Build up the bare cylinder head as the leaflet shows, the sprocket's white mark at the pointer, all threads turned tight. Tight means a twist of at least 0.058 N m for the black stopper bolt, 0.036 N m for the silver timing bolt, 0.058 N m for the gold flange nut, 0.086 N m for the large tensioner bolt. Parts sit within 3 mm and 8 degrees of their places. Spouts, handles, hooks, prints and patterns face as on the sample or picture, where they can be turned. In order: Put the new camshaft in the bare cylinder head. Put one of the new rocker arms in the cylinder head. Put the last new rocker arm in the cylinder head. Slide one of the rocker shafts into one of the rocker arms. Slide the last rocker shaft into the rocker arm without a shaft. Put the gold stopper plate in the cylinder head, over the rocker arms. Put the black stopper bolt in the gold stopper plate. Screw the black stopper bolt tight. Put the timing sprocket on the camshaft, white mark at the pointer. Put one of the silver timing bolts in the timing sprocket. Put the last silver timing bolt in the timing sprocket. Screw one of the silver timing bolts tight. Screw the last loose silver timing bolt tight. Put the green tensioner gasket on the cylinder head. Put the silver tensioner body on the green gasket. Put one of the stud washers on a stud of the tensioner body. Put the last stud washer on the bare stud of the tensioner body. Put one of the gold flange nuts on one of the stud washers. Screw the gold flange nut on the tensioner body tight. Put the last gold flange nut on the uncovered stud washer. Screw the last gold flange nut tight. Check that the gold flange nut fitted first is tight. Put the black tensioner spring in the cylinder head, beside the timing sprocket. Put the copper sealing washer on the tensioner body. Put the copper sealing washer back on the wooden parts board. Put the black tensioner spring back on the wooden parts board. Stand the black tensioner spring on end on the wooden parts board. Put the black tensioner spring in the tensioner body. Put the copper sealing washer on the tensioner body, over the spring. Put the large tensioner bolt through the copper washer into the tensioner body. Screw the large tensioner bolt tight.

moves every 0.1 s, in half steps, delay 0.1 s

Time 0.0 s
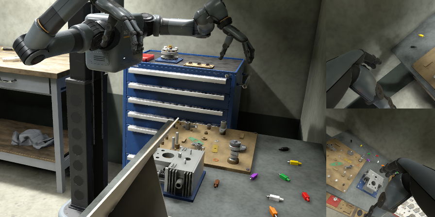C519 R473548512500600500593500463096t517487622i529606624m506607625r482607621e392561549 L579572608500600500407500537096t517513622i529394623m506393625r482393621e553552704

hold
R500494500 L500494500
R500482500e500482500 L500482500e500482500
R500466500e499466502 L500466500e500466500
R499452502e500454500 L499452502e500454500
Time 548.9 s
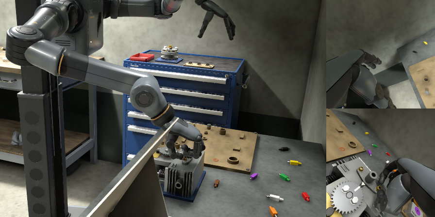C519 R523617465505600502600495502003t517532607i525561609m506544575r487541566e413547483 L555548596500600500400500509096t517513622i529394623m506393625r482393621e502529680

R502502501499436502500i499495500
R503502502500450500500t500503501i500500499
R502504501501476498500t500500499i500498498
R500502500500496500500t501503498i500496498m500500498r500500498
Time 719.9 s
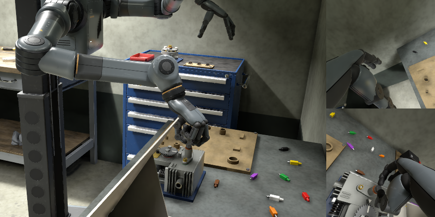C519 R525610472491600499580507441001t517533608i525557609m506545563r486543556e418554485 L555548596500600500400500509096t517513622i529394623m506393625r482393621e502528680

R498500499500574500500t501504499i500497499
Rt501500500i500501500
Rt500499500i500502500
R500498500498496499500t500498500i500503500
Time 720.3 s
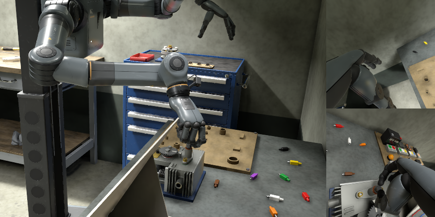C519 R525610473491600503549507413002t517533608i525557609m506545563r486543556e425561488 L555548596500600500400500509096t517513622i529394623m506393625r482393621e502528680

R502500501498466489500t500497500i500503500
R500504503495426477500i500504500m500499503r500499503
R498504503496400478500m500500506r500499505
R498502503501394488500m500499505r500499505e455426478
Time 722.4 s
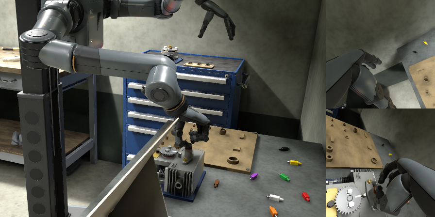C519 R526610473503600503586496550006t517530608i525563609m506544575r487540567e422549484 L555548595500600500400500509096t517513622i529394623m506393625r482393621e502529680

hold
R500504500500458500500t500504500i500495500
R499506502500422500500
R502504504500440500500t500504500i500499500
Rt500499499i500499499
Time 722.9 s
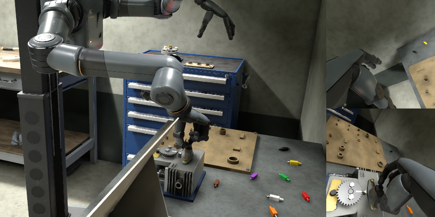C519 R526611473502600504569495572002t517533608i525560610m506544575r487540567e430553486 L555548595500600500400500509096t517513622i529394623m506393625r482393621e502529680

Rt501502498i500497498m500500499r500500499
R497500500502508501500t501505497i500493497m500500497r500500497
R498500499500544500500t501507497i500493496
R498500496500582500500m500500497r500500497
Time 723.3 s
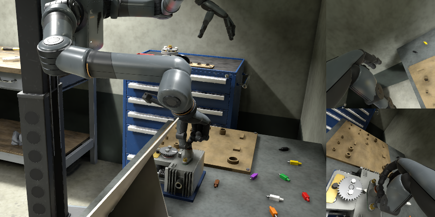C519 R526611474502600504564496577002t517533607i525559609m506544574r487540565e433553486 L555548596500600500400500509096t517513622i529394623m506393625r482393621e502529680

R497500498500590500500i500493497m500500497r500500497
R497500498501580498500m500500497r500500497
R498500499501574498500m500500497r500500497
R499502502500570500500e464486499
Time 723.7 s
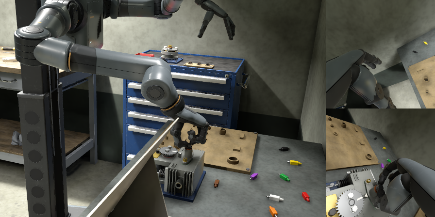C519 R526611473503600502596496528001t517534607i525559609m506544570r487540561e417546483 L555548596500600500400500509096t517513622i529394623m506393625r482393621e502529680

R498502503500570500500m500500497r500501497e466542510
R499502502501574498500
R497502500501586498500m500500497r500501498
R497502500498600499500
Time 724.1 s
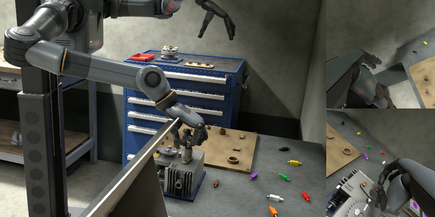C519 R525611473504600501597496476001t517533607i525558609m506544566r487541558e411549484 L555548595500600500400500509096t517513622i529394623m506393625r482393621e502528680

R497502500497606500500
R498500499500598500500t501505498i500495497m500501499r500501499
R498498499500558500500t500501499i500498499m500500501r500501500
Rt500499500i500501500m500500501r500500501
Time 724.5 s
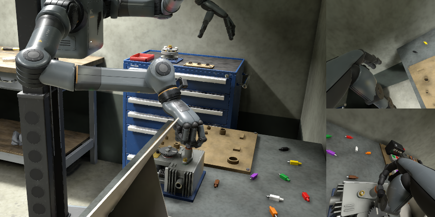C519 R525611473504600498557496418001t517533607i525558609m506544564r487542557e417565490 L555548596500600500400500509096t517513622i529394623m506393625r482393621e502528680

Ri500502500r500499501
R500498500499488502500t500498500i500503500
R501498498499450502500t500498500i500503500
R503500500500414500500
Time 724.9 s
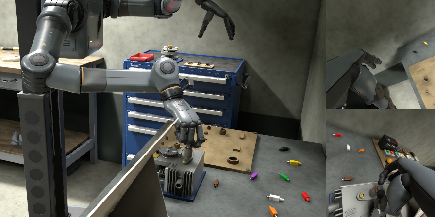C519 R525611473504600497552495415004t517532607i525560609m506544565r487542558e419566490 L555548595500600500400500509096t517513622i529394623m506393625r482393621e502528680

R500500500502396501500i500502500m500499502r500499502
R500498500502396501500m500499503r500499503
R503496500501408498500t501500500m500500506r500499505
R503498500501420498500m500500506r500500505
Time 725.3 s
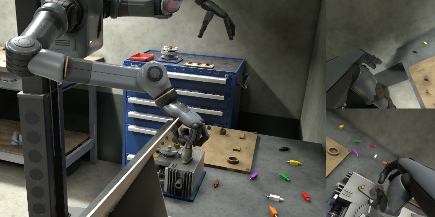C519 R525611473503600500594497467006t516530607i525563609m506543567r487541560e411553485 L555548595500600500400500509096t517513622i529394623m506393625r482393621e502528680

R504498498501424498500m500500505r500500505
R504498498501424498500m500500503
R502496501501422498500r500500502
R502498501500416500500t500504501i500495500m500501501
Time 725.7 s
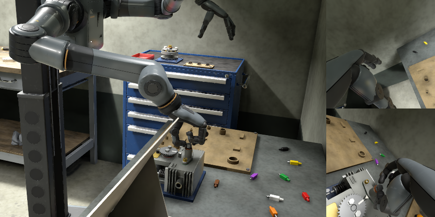C519 R526611473503600502597496524006t517530607i525563609m506543574r487540565e416546483 L555548596500600500400500509096t517513622i529394623m506393625r482393621e502528680

R500502503500406500500r500500501
R501502506500420500500t500504500i500499500m500500501
R502502504500460500500t500498500i500499500
Rt500502498i500497498m500500499r500500499
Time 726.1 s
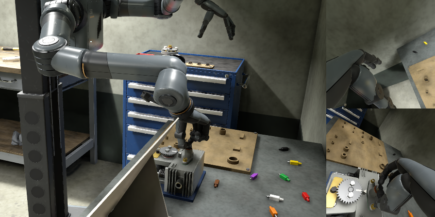C519 R526611474502600505565495576003t517533608i525560609m506544575r487540567e432554486 L555548595500600500400500509096t517513622i529394623m506393625r482393621e502528680

R497502500t501505497i500494497m500500497r500500497
R497500500499502502500t501506497
Rt501504499m500500497r500500497
R498500499499526502500t502505498m500500497r500500497
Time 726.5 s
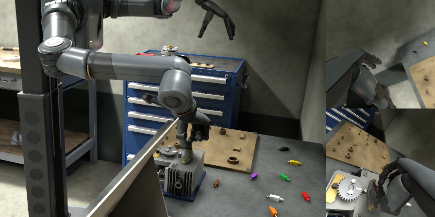C519 R526611474502600505562495578002t517532607i525559608m506544572r487540564e434554487 L555548595500600500400500509096t517513622i529394623m506393625r482393621e502528680

R498502496499568502500m500500497r500500497
R495500497498588499500t501504498i500496498m500500497r500500497
R494500498500586497500m500500497r500500497e424452483
R496502499501578498500t501505498i500494497m500500497
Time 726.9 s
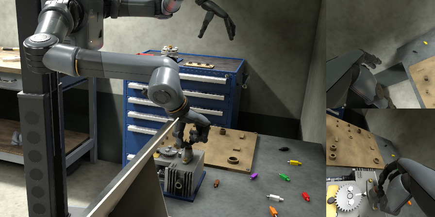C519 R526611473502600503588497548002t517533607i525559609m506544569r487540561e422551484 L555548596500600500400500509096t517513622i529394623m506393625r482393621e502528680

R497502500501576498500t501505498i500493496m500500497r500501498e459476496
R498502503500574500500m500500497r500501498e463540511
R498502503500576500500m500501498e472572519
R497502500501588498500r500501499
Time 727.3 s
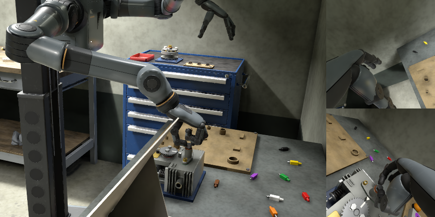C519 R525611473503600501600497494002t517533607i525559609m506544565r487541558e412548484 L555549596500600500400500509096t517513622i529394623m506393625r482393621e502529680

R497502500498598499500m500501499
R497502500498606499500
R499500502498604499500t501504499i500494497
R500500500498566499500t500502499i500498499
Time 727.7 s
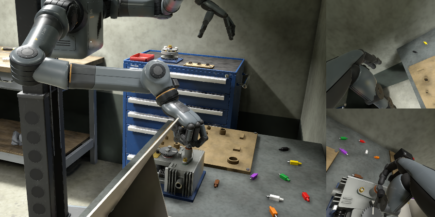C519 R525611473504600499573496431003t517533607i525559609m506545563r487542557e414564489 L555548596500600500400500509096t517513622i529394623m506393625r482393621e502529680

R500498500499526502500t500499500i500501500
R498498499499504502500
R500498497500494500500t500498500i500503500
R501498498500460500500t500498500
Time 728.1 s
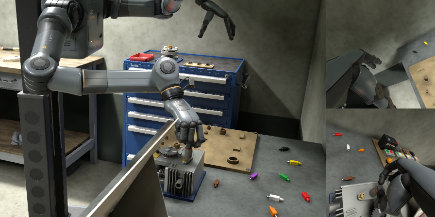C519 R525611473503600497550496413004t517532607i525559609m506545563r487542557e419569492 L555548596500600500400500509096t517513622i529394623m506393625r482393621e502529680

R503498500500420500500e451450475
R502500501500398500500i500501500m500499501r500500501
R500498500500392500500m500499505r500499505
R500498500501402498500m500498507r500498506
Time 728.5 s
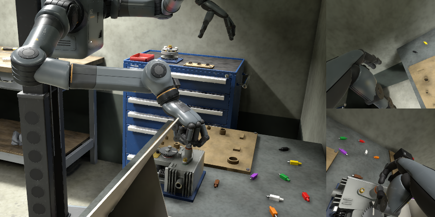C519 R525611473503600499584497446006t517530607i525562608m506545563r487542557e412560488 L555548596500600500400500509096t517513622i529394623m506393625r482393621e502529680

R504496498501414498500t500500501m500499507r500498506
R504498498500422500500m500500506r500499505
R504496498500422497500m500501504
R503498500501420498500
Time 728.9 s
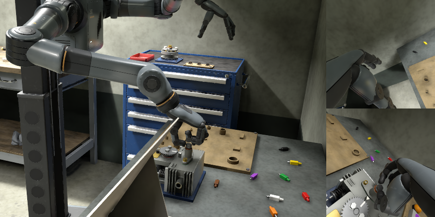C519 R525611473503600501599497510006t517530607i525562608m506543572r487540564e414547483 L555548595500600500400500509096t517513622i529394623m506393625r482393621e502529680

R502498504501438498500m500500501r500500501
R502498504500468500500m500500501
hold
hold
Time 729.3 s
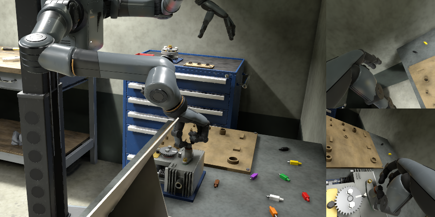C519 R526611473503600503586496550006t517530608i525562608m506544574r487540566e421552485 L555549595500600500400500509096t517513622i529394623m506393625r482393621e502529680

hold
hold
R500504500500458500500t501503500i500497501
R499504502500422500500t501505500i500496501
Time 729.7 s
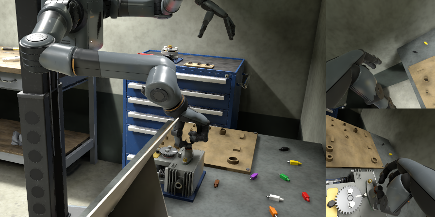C519 R526610473503600503586496550006t517530608i525562608m506544575r487540566e422552485 L555548596500600500400500509096t517513622i529394623m506393625r482393621e502529680

R502502504503440500500i500501500
R502502501502478501500t500499500i500499499
R499502502t500501498i500497498m500500499
R499500502500508500500t501505497i500493497m500500497r500500497
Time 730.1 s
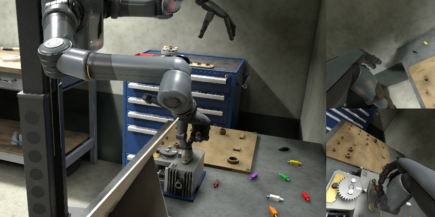C519 R526611473502600505562495578003t517533608i525561609m506544575r487540566e433555487 L556549595500600500400500509096t517513622i529394623m506393625r482393621e502529680

R498500499499546502500t501505498i500495498
R498500496499584502500t501504499m500500497r500500497
R497500498498592499500t501503499i500497499m500500497r500500497
R496500499500586497500t501504499m500500497r500500497
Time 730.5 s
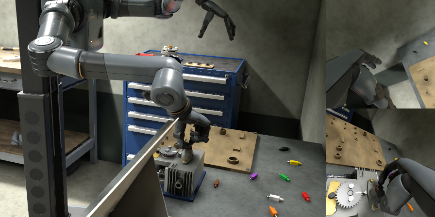C519 R526611473502600504583497555002t517533607i525559608m506544572r487540563e424553485 L555549596500600500400500509096t517513622i529394623m506393625r482393621e502529680

R497502500501582498500t501504498i500495497m500500497r500500497e445488498
R498502503501580498500t501505498i500494497m500500497r500500497e456540513
R498502503501582498500t501506497i499493496m500500497
R499500502500590500500m500500497r500501498e489570526
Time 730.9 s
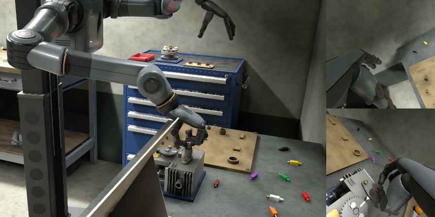C519 R525611473504600502600496497002t517533607i525559609m506544568r487540560e412552485 L555548595500600500400500509096t517513622i529394623m506393625r482393621e502528680

R497500500500600500500t502506498m500500497
R497500500498606499500m500501498r500501499
R499500502498604499500t501505498i499494497r500501499
R500498500498572499500t500502499i500497499
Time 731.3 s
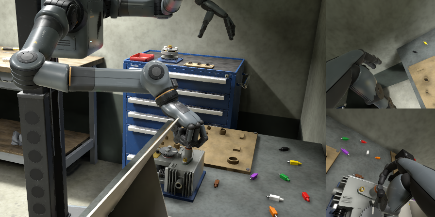C519 R525611473504600499574496433002t517533607i525559609m506544564r487541558e413566491 L555548595500600500400500509096t517513622i529394623m506393625r482393621e502528680

R500498500497530500500t499500500i500501500m500499501r500499501
R500498500499506502500t500499500i500502500r500499501
R500496500500496500500t500498500i500503500
R501498498500464500500t501498500e474476484
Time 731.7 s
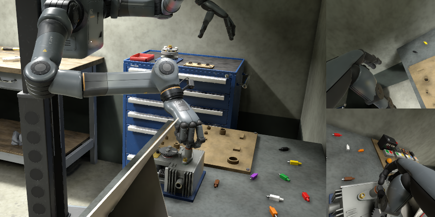C519 R525611473504600497549495413003t516532607i525560609m506544564r487541558e419572494 L555548596500600500400500509096t517513622i529394623m506393625r482393621e502528680

R501500498500422503500
R500500500500398500500i500501500m500500504r500500503
R500498500501392498500m500500505r500500504
R501498498500402500500m500500506r500499506
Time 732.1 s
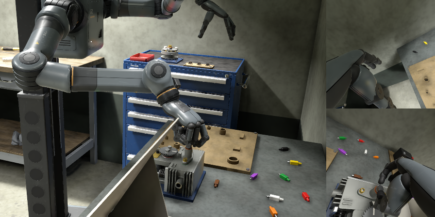C519 R525611473504600499584496445006t517530607i525562609m506544566r487541559e412564489 L555548596500600500400500509096t517513622i529394623m506393625r482393621e502528680

R504498498500410500500m500500506r500500505
R504498498500416500500r500500504
R503496500501416498500m500500503
R502498501501416498500t501501500i500499500
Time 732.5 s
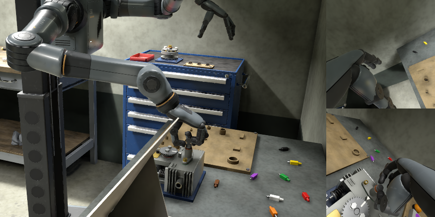C519 R525611473503600501599497510006t517530607i525562609m506544573r487540565e413550484 L555548595500600500400500509096t517513622i529394623m506393625r482393621e502528680

R502500501501410498500t501505500i500495500r500500501
R502500504500402500500
R504500505502428501500i500501500
R500502503502468501500t500499500i500499499
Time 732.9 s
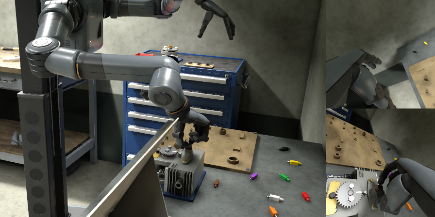C519 R526611473503600504572496569002t518533607i525560609m506544575r487540567e429555486 L555548595500600500400500509096t517513622i529394623m506393625r482393621e502528680

Rt500502498i500497498m500500499r500500499
Ri500495498m500500497r500500497
Rt500503499
R500502500500504500500m500500497r500500497
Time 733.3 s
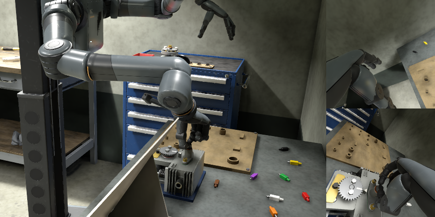C519 R526611474502600505562495579002t517533607i525560608m506544573r487540566e434556487 L555548595500600500400500509096t517513622i529394623m506393625r482393621e502528680

R500502497500534500500i500497499m500500497r500500497
R498502496499574502500m500500497r500500497
R497502498499594502500t501504499i500496498m500500497r500500497
R497502498498592499500t501505499i499495498m500500497r500500497
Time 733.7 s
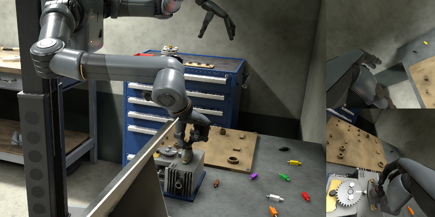C519 R526611473502600504580496560002t517533607i525559608m506544569r487540562e425555486 L555549596500600500400500509096t517513622i529394623m506393625r482393621e502528680

R498504499500586497500i499494497m500500497e436488497
R500504500501584498500t501505498i499493497m500500497r500501498e454518507
R499504502501582498500t502505498
R497504500501588498500m500501498r500501499
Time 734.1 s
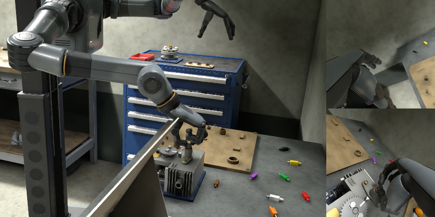C519 R525611473503600501600497500001t516534607i525558608m506544566r487541558e412552485 L555548596500600500400500509096t517513622i529394623m506393625r482393621e502529680

R497504500501598498500t502506498r500501499
R497504500498606499500r500501499
R497504500498606499500r500501499
R499502502498580499500t501503499i500497499
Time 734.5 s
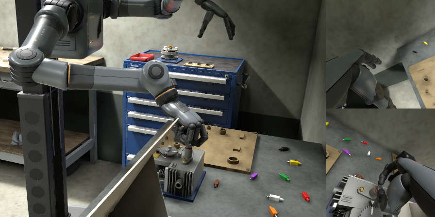C519 R525611473504600499577496436001t517534607i525558608m506545564r487542557e413564489 L555548596500600500400500509096t517513622i529394623m506393625r482393621e502529680

R500502500500538500500t500499500i500500499r500499501
Ri500501500r500499501
R500500500500500500500t500498500i500502500
R500498500500470500500t500498500i500503500
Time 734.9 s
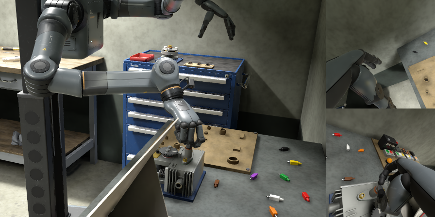C519 R525611473504600497549496413002t516533607i525558608m506545564r487542557e419571493 L555548596500600500400500509096t517513622i529394623m506393625r482393621e502529680

R503498500500428500500i500502500
R501498498500404500500i500502500m500499504r500499503
R501498498498396499500t501499501m500500506r500499505
R501498498500400497500i500501501m500500506
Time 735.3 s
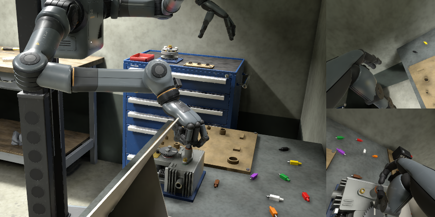C519 R525611473503600499581497442005t516531607i525561608m506544565r487541558e412564489 L555548596500600500400500509096t517513622i529394623m506393625r482393621e502529680

R503498500501408498500m500500505r500500504
R504496498501416498500m500499504r500500504
R504496498500418500500m500500504
R502496501500418500500r500500502
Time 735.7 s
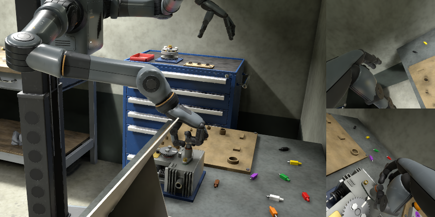C519 R525611473504600501600496506006t517530608i525562609m506544572r487540564e412551484 L555548595500600500400500509096t517513622i529394623m506393625r482393621e502529680

R502496504501432498500
R502498504501464498500r500500501
hold
hold
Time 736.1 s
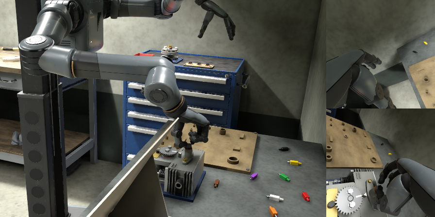C519 R526611473503600504586495550006t517530608i525562609m506544574r487540566e421553485 L555548595500600500400500509096t517513622i529394623m506393625r482393621e502529680

hold
hold
R501502498499458502500t500505500i500495500
R501504498499422502500
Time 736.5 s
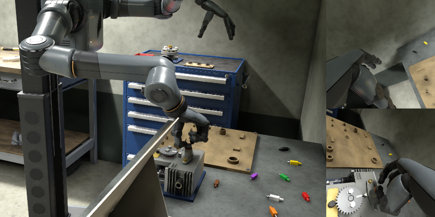C519 R526611474503600503586495550006t517530608i525562609m506544574r487540567e421553485 L555548596500600500400500509096t517513622i529394623m506393625r482393621e502529680

R503502502503438500500i500499500
Rt500499500i500498499
R499502502500498500500t501502498i500497498m500500499r500500499
R497500500498510499500t501505497i499494497m500500497r500500497
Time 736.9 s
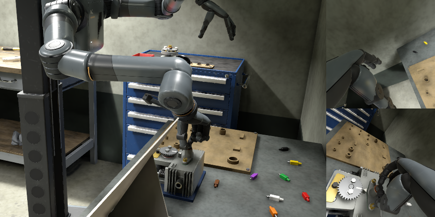C519 R526611474501600505561495579002t517533608i525560609m506544574r487540567e434556487 L556549595500600500400500509096t517513622i529394623m506393625r482393621e502529680

R498502499499546502500t501507497i499493497
R498502496499582502500m500500497r500500497
R497500498500594500500m500500497r500500497
R497500498501590498500t501507497i499492496m500500497r500500497
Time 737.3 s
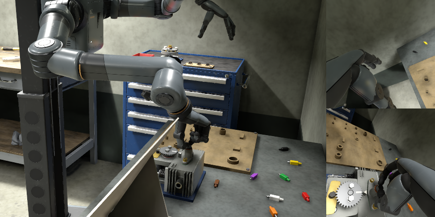C519 R526611473502600503583497556001t517533607i525559609m506544571r487541564e424554486 L555548596500600500400500509096t517513622i529394623m506393625r482393621e502529680

R497502500501586498500m500500497r500500497e443498501
R499502502501584498500e456548518
R499502502501586498500m500500497r500501497
R497502500498594499500e491572530
